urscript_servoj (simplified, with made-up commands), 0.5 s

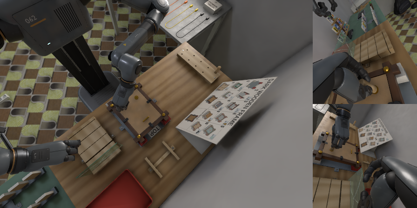R joints 67 95 -61 114 120 -54 -31, 541 -259 247, 1 1 -100, 49 87 1, 9, tips 17 28 108, 25 64 109, 6 44 75, -13 40 66. L joints 46 52 -57 124 63 -58 5, 475 2 115, 1 1 -100, -34 94 0, 8, tips 18 -35 123, 25 -59 124, 6 -59 124, -13 -40 62. Torso joints 657. Base. Camera 751 -66 805, -22 26 -94, 68 73 4
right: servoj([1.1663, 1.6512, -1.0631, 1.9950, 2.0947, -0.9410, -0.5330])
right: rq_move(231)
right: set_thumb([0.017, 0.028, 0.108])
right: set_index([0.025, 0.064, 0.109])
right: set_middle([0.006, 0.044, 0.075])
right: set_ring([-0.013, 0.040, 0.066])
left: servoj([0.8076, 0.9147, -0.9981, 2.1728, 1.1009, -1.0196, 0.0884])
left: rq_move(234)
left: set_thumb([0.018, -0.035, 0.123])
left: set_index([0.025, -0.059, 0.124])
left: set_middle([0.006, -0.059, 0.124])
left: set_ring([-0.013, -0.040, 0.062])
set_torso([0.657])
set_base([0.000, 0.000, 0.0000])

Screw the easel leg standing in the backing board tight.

right: servoj([1.1662, 1.6522, -1.0628, 1.9949, 2.0961, -0.9413, -0.5342])
right: rq_move(232)
right: set_index([0.026, 0.064, 0.109])
right: set_ring([-0.013, 0.041, 0.066])
left: servoj([1.0268, 0.7326, -0.9791, 1.7640, 1.8202, -1.3870, -1.1226])
left: rq_move(255)
left: set_thumb([0.020, -0.061, 0.112])
left: set_index([0.024, -0.044, 0.119])
left: set_middle([0.006, -0.046, 0.118])
left: set_ring([-0.013, -0.042, 0.057])
set_base([0.000, 0.000, -0.0001])
